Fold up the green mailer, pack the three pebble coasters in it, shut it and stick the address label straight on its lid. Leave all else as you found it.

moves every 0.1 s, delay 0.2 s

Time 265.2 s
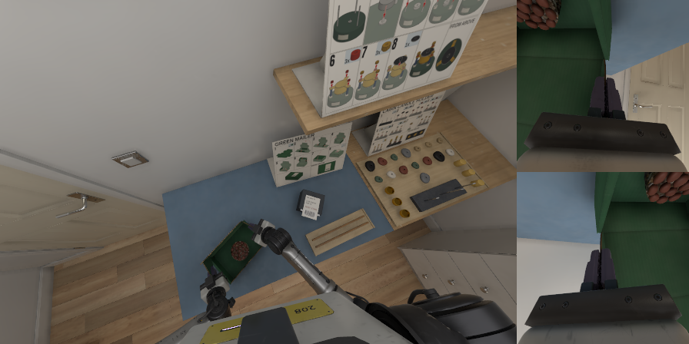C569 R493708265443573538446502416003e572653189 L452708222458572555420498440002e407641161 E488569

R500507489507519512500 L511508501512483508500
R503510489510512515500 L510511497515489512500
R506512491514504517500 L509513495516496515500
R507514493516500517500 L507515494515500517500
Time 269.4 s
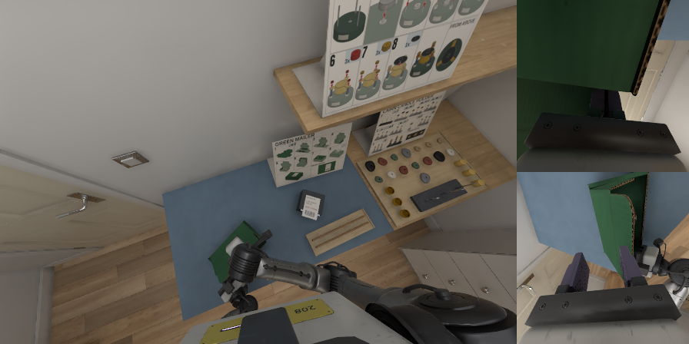C569 R481674246484597516571522433049e561659220 L458717220431531566431499428002e432651163 E488569

R506517492501500502500
R509515491503500504500
R510514490506500507500
R510516491508500509500
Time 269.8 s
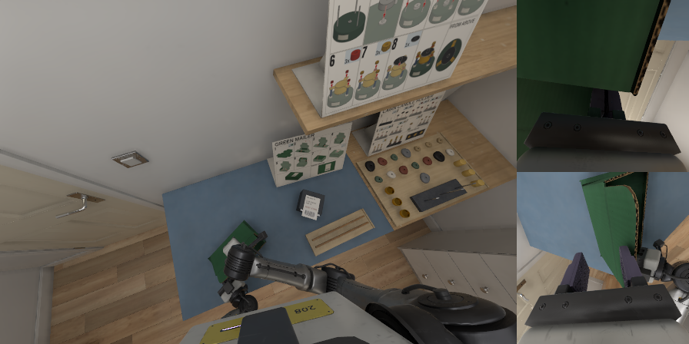C569 R481682244484597516570523433048e566659216 L458717220431531566431499428002e432651163 E488569

R508518493509500510500
R504518496509500509500
R501518499508499508500
R500510500 L500500500500500499500
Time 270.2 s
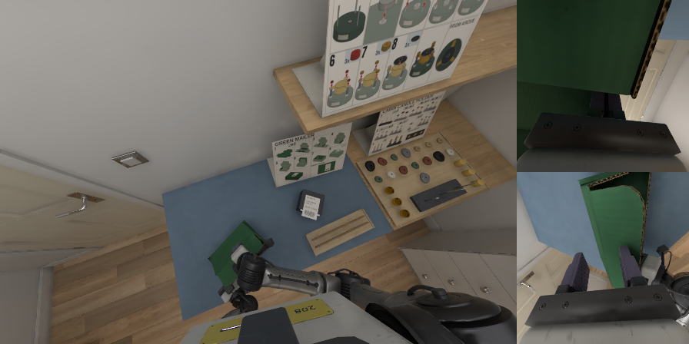C569 R485688241472592527566539436048e578658213 L458717220431530566431500428002e432651163 E488569

R501498499499500499500
R502489498495500495500
R502487498494500493500
R501487499494500493500
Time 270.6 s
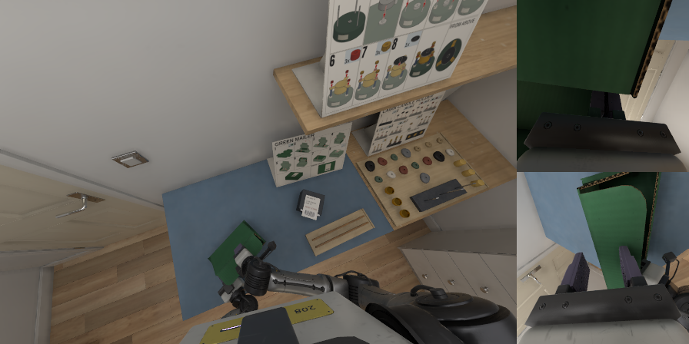C569 R485689240469590530565543438048e579658213 L458717220431530566431500428002e432651163 E488569

R499488500494500494500
R498491501
R499495501
R500499500499500499500
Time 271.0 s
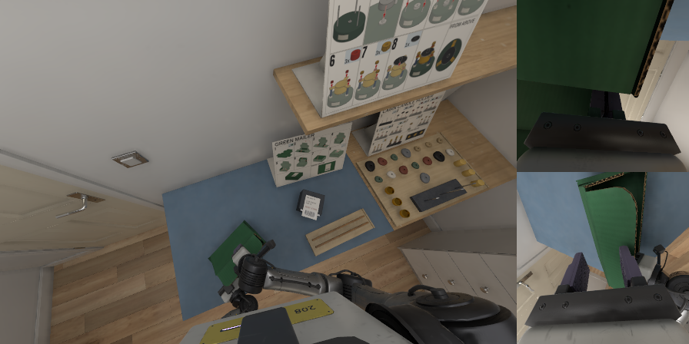C569 R485684240477595522569532435049e574659213 L458717220431531566431500428002e432651163 E488569

R500500500
R500500500500500500500
L500500500500500500517
hold
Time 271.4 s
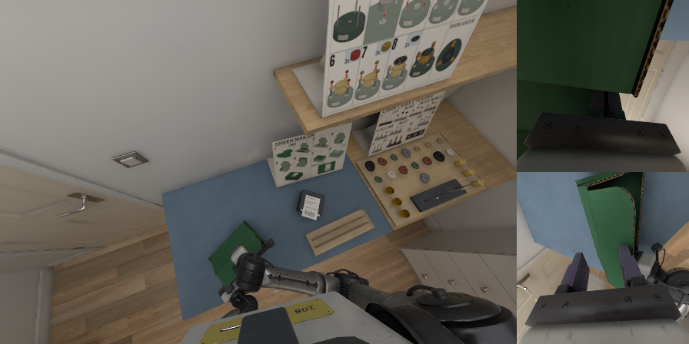C569 R485683240478595521569530434049e573659214 L458717220431531566431500428002e432651163 E488569

hold
hold
hold
hold
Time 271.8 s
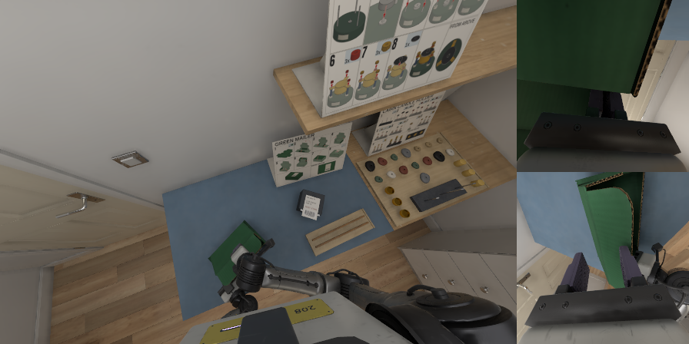C569 R485683240478595521569531434049e573659214 L458717220431531566431500428015e432651163 E488569

hold
L504498496
L510495490e504500497
L518492483e508499494
L523490479e512498490
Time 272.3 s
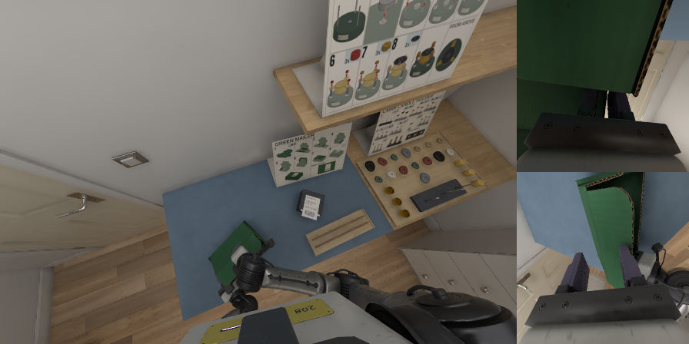C569 R485683240478595521569531434049e573659213 L459716219431531566431500428019e433651162 E488569

L518490474498502500500e506495485
L506491470495505499500e491491482
R499500500 L487493467491510499500
L472495466487515499494
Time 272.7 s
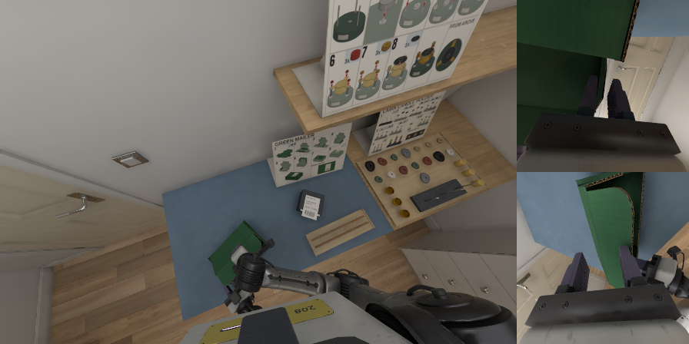C569 R485683240478595521569531434048e573659214 L467712209433532567429499429019e434649157 E488569

L464499474482520499500
L464503488479523499481
L469506503476524499500
L474507514475524499500e446478522
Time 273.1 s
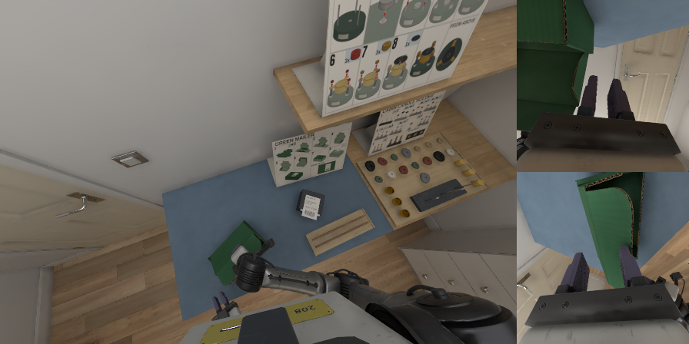C569 R485683240478595521569531434049e573659214 L455711197450549572415487450019e411638152 E488569

L477508519475525500500e451480529
L476509521475525500500
L477509520475524500500
L477508521475524500500
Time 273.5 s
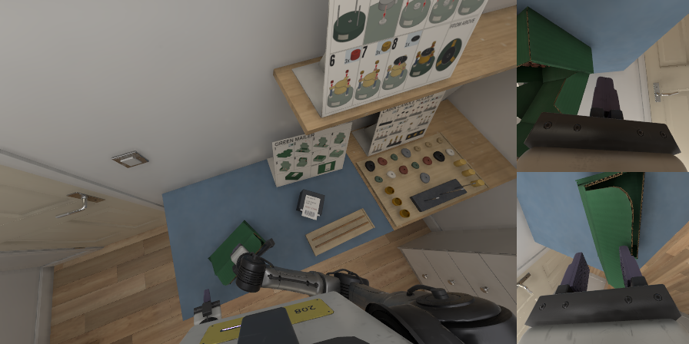C569 R485683240478595521569531434049e573659214 L444714203475574563404476490000e390629163 E488569

L477508520475524500500
L476508519475525500500
L477508521475525500500
L480508524474524500500
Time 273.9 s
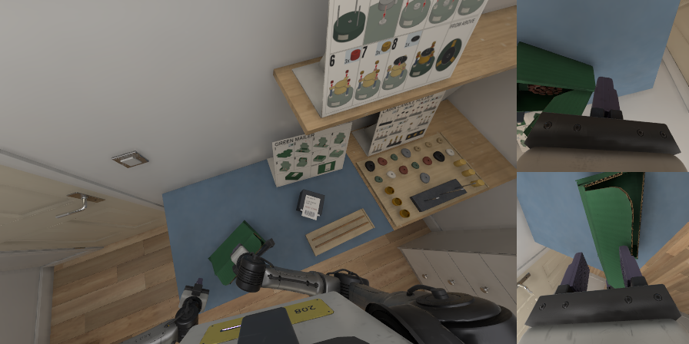C569 R485683240478595521569531434049e573659214 L435717211493592538408480532000e377621177 E488569

L492507531478521500500e494501550
L509506539483516500500
L526505543489510501500
L536504543
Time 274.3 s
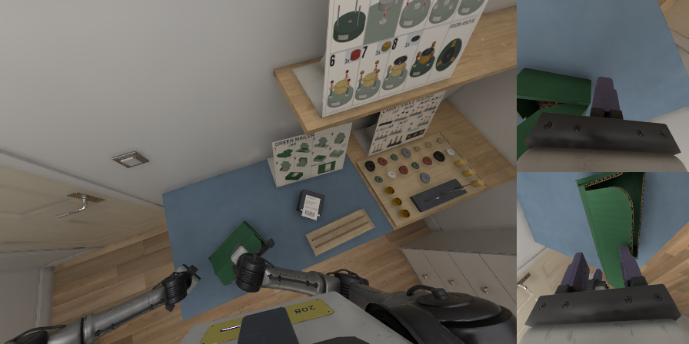C569 R485683240478595521569531434049e573659213 L429720223500600507424496565000e374621197 E488569

L537504539
L535503536
L528505528500500500500
L521507520
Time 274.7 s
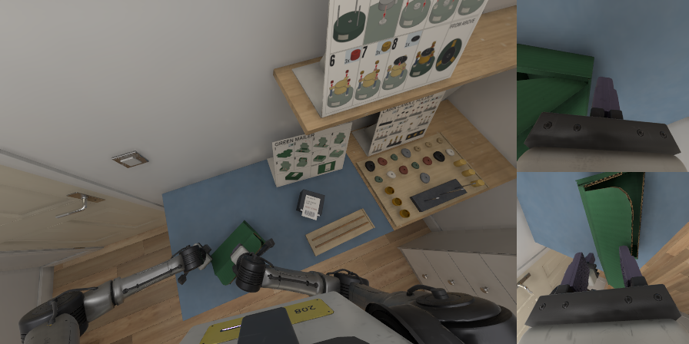C569 R485683240478595521569531434049e573659213 L443722240500600500428500569000e384632210 E488569

L515510511
L512512508
L508510504
hold
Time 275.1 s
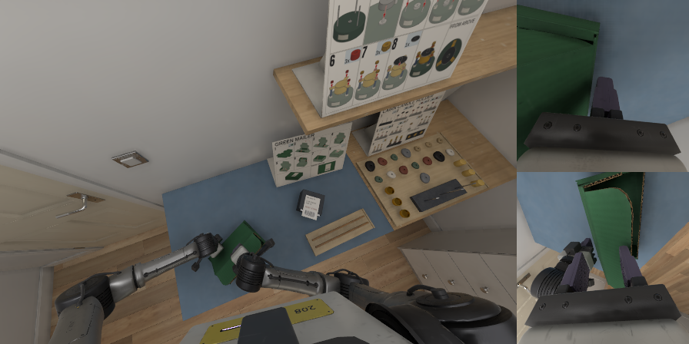C569 R485683240478595521569531434049e573659214 L452725248500600500428500569000e391637215 E488569

L501501499
hold
hold
R500501500501500501500 L500501500
R500502500502501503500
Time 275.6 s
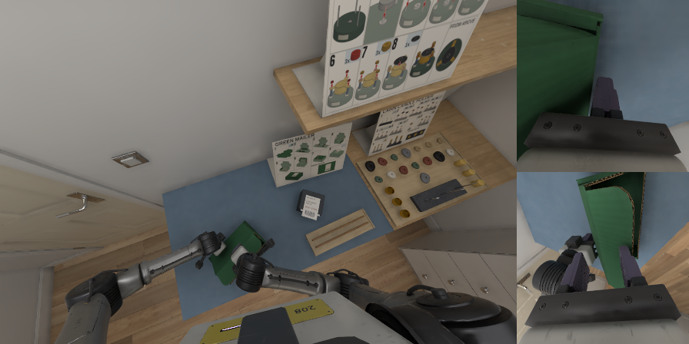C569 R485683240478595521569531434049e573659213 L453727249500600500428500569000e392638215 E488569

R501506500504501504500 L499501500
R502511499506500505500
R502515499506500506500
R501516500507500507500 L500500500
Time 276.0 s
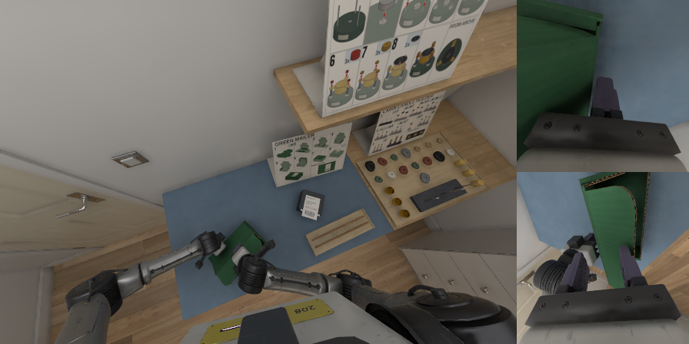C569 R485686240473593526567538436049e577658213 L453727249500600500428500569000e392638215 E488569

R499516501508500508500
R497517503509500509500
R498520503509500510500 L500501500
R500524501509500510500 L500503500500501500500
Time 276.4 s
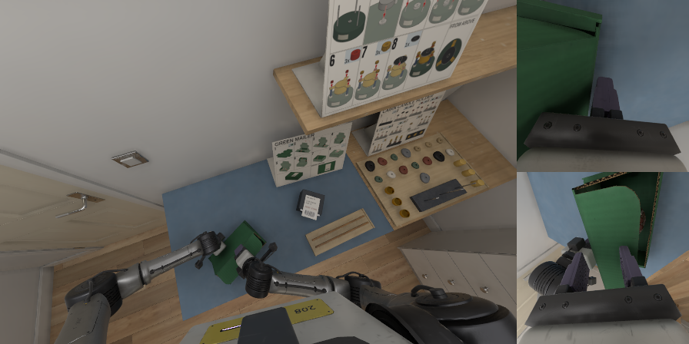C569 R485692240463586536562551440049e583657212 L453727249500600500428500569000e392638215 E488569

R502525498509500509500 L500506500e502501504
R502522499508500508496 L500507501
R501520500507500506500 L500508501
R501520499505500505494 L500510500
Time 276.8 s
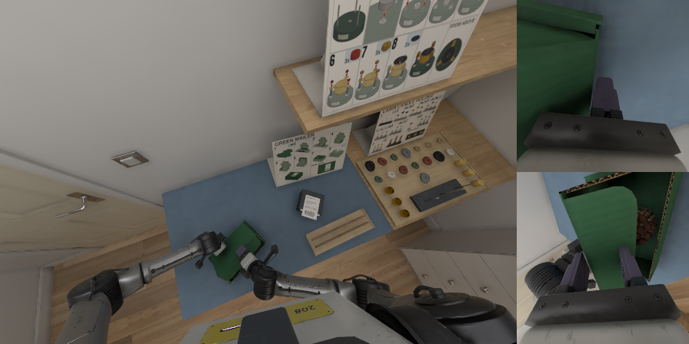C569 R486701240453575545554566447049e588656209 L453729249500600500428500570000e393638216 E488569

R501518498503500503500 L500509500
R502516499 L500509500
R502515500 L500507500
R501513500 L499507500
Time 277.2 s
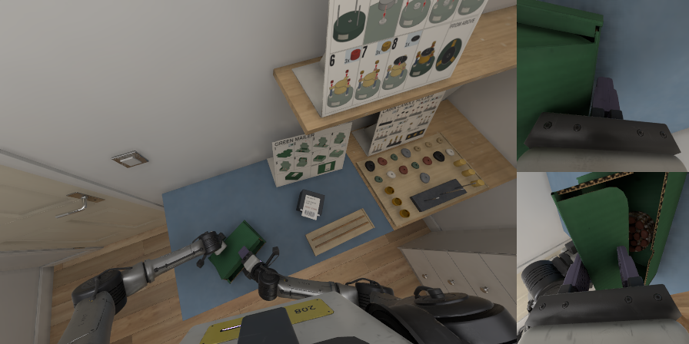C569 R487709239449571549551570451043e589655207 L453733249500600500428500570000e394639216 E488569

R501512500500500500496 L499506500
R501511500500500500497 L499506500
R501511500 L499506500
R501510499 L499506500
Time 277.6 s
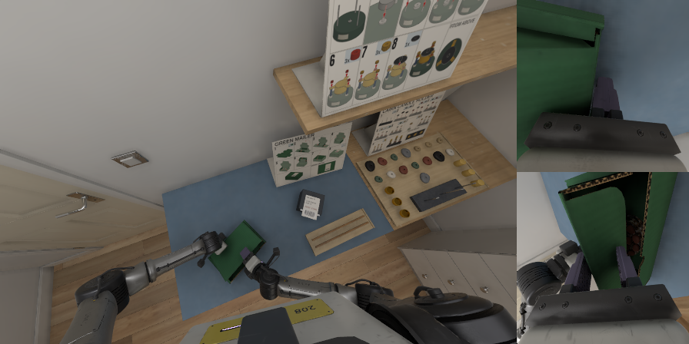C569 R488714238449571549551570451041e588655207 L453735249501600500428501570000e395640216 E488569

R501508500 L499505500
R500505501
R499502501 L499503500
R499501501500501500507 L499504500
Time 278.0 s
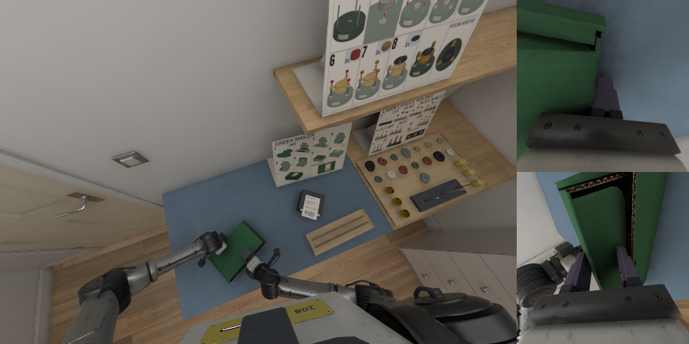C569 R488717237449571549551570451042e588655206 L453736249501600499428501570000e396641216 E488569

R501498500
R504493497 L499504500
R508486493 L499505500
R512481488 L499506500
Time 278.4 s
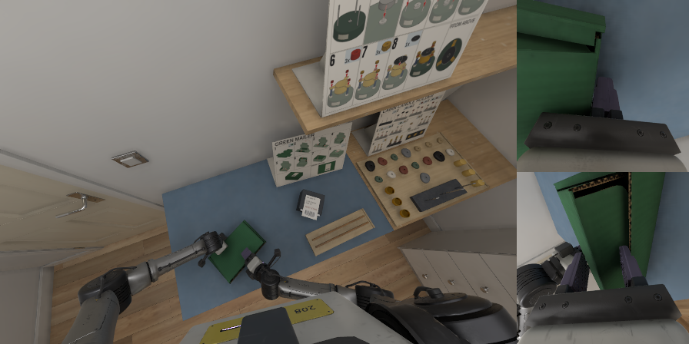C569 R489716236450571549551570450049e589655205 L453736249501600499428501570000e396641216 E488569

R514479487 L499508500
R514481487 L499510500
R509487492 L498509500
R504494496 L498509500
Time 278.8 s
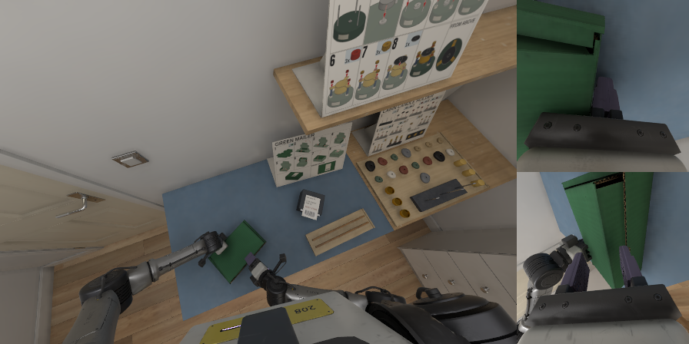C569 R495708231450571549551570450049e596652202 L453738249501600499428502570000e397641216 E488569

L498509500
R500500500 L499509500
L499509500
hold
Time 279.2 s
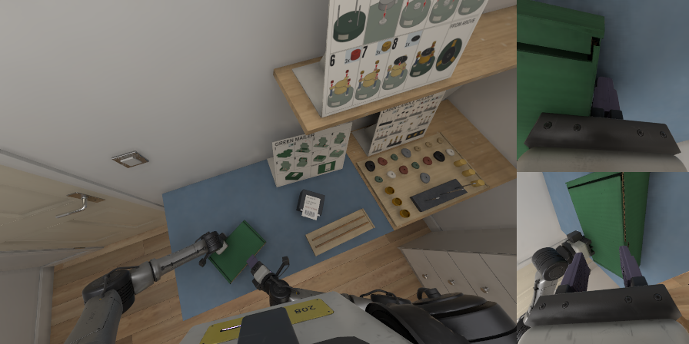C569 R495707230449571549551570450049e597651201 L453739249501600499428501570000e398642216 E488569

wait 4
R502500500
hold
hold
hold
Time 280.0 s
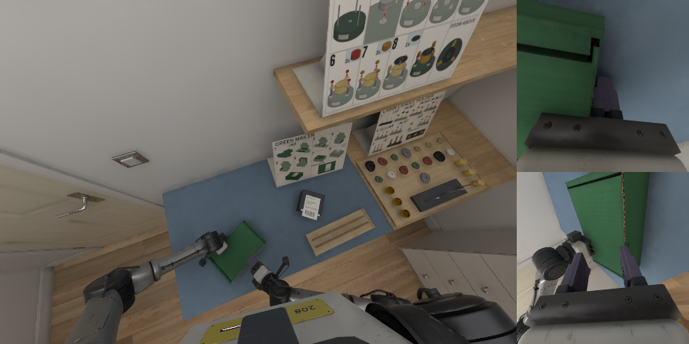C569 R496707230450571549551570450049e597651201 L453740249502600499428502570000e398642217 E488569

R509499506501504500493 L498503500
R519499512502509501500 L498497500
R530499518503515501500 L498488501
R538499524504520501500 L499480501
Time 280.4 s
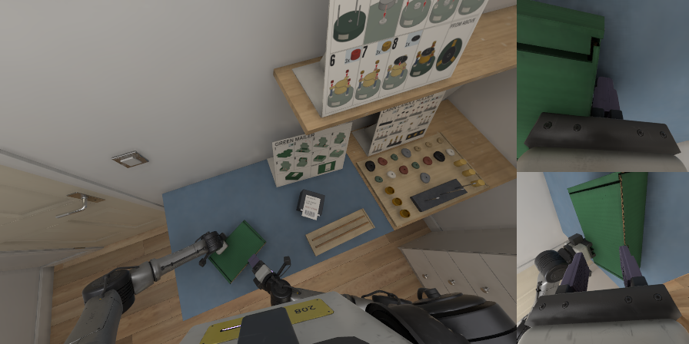C569 R500707233452570553547571448049e599650199 L453739249501600499428501570000e398642216 E488569

R545499528505523501494 L499475502
R549499530506525501500e513490489 L500474501e488490502
R550499530506526501500 L500474501e488489502
R550499531506526501495 L500474501e489490501
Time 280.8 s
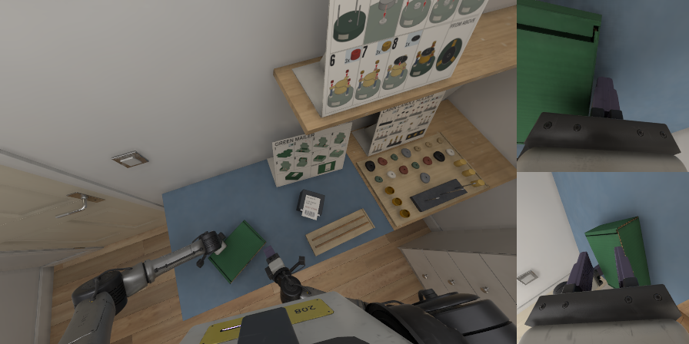C569 R518706243471566570529575441036e605645194 L452729249500600500428500570000e393638216 E488569

R551499530506526501500 L500475497e489491499
R552499530506526501500 L501475493
R551499530506526501500 L501475488
R549500529505525501500 L503476483
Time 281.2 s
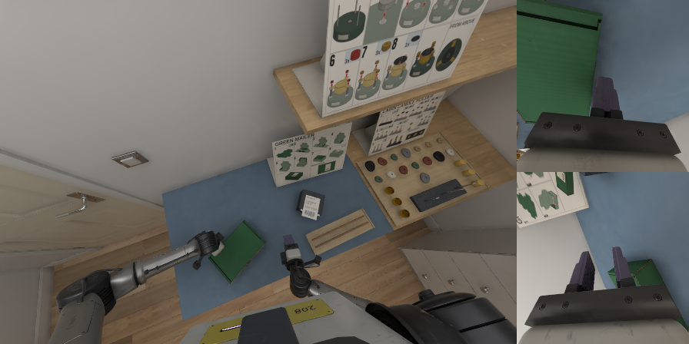C569 R539706256498559581505581441031e608643191 L453718248500600500428500570000e388634216 E488569

R543505529504521501500 L503479481
R536511528503517501500 L503482483
R524514525502510500500 L501486487
R512514518501505500500 L501490490
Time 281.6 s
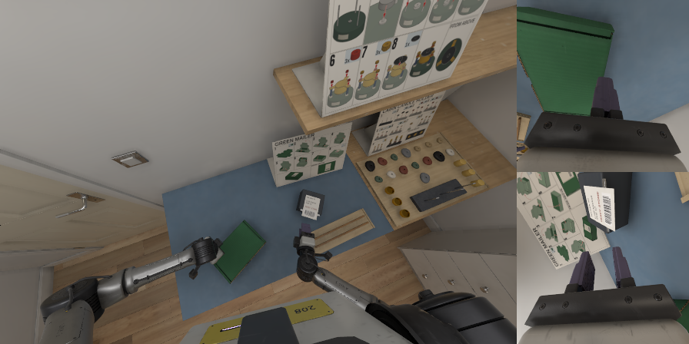C569 R557708268522554581486584448031e608643192 L454709241500600500428500570000e384631212 E488569

R505509509
L501499498
hold
hold
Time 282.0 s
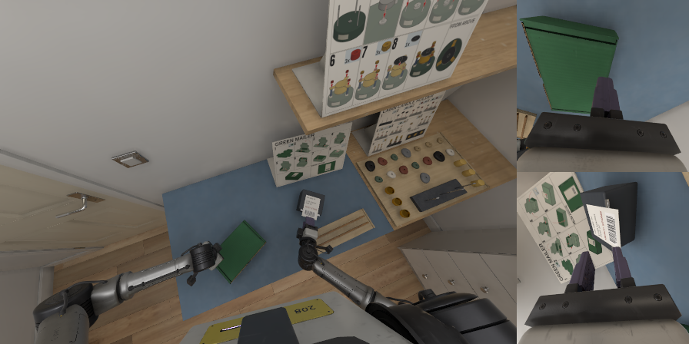C569 R561711273525553581484585449031e606645194 L454706238500600500428500570000e383631210 E488569

hold
hold
R499500500
hold
R499501500
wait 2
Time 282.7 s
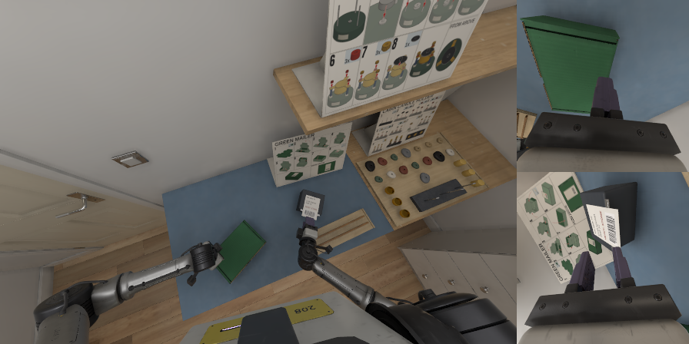C569 R560711273525553581484585449031e606645194 L454706238500600500428500570000e383631210 E488569

hold
R502505501505500498497
R504511501511500496500
R506517500517500495500e487509508 L499500500
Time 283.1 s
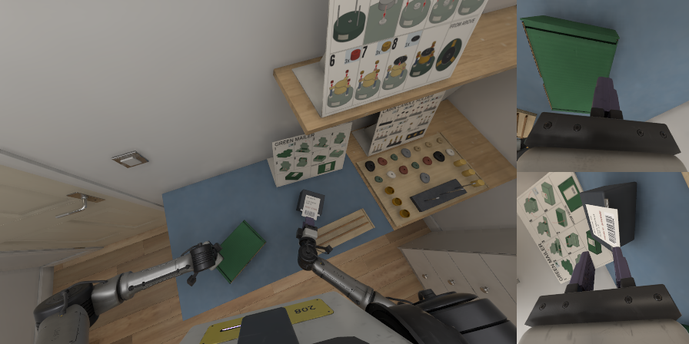C569 R561712273526551582485586451031e605646195 L454706238500600500428500570000e383631210 E488569

R507519500520501494500e483512513
R507517503518500495500e481512515
R505514506514500496500e483510514
R506510509508500497500
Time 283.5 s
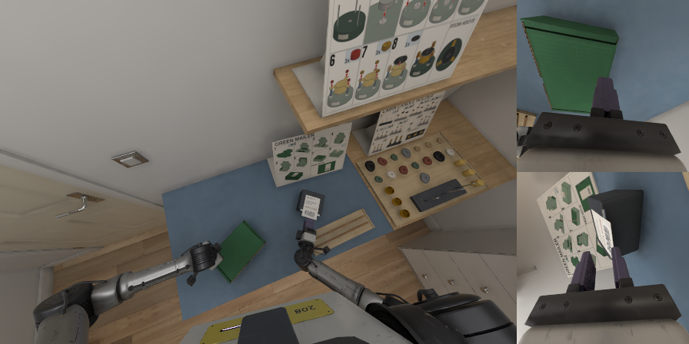C569 R563719274529526592492597475028e599650199 L454706238500600500428500570000e383631210 E488569

R505506512504500498500
R505504513
R504503512500500500473
R503501508
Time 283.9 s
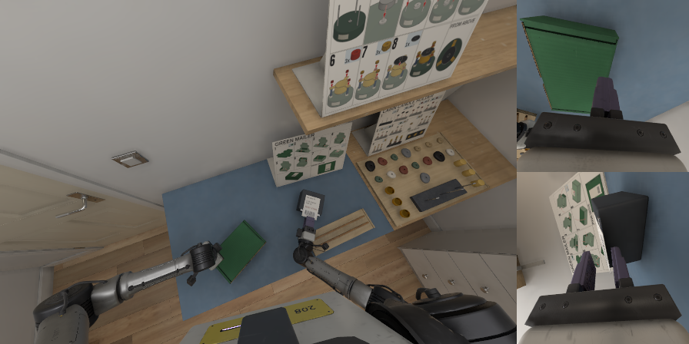C569 R566722278530517594495599484028e595652204 L454706238500600500428500570000e383631210 E488569

hold
hold
hold
hold
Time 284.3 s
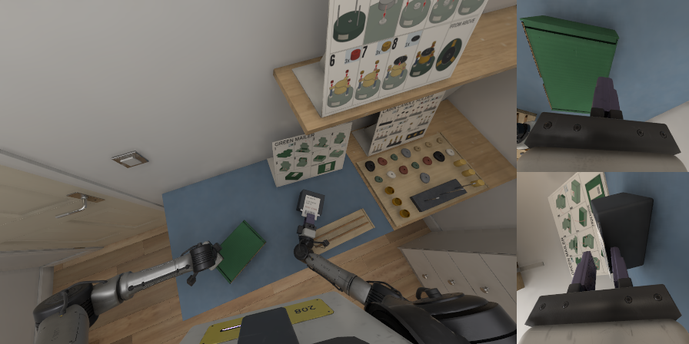C569 R566723280530517594495598483017e595653205 L454706238500600500428500570000e383631210 E488569

hold
hold
hold
hold
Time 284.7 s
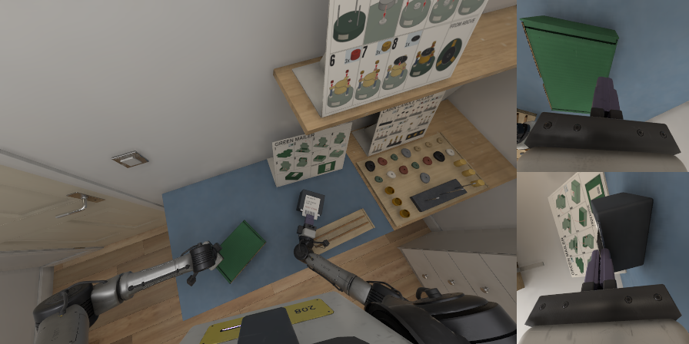C569 R566723280530517594495598483000e595653205 L454706238500600500428500570000e383631210 E488569

R500495500
R500489501
R501484502
R501481503
R501478503
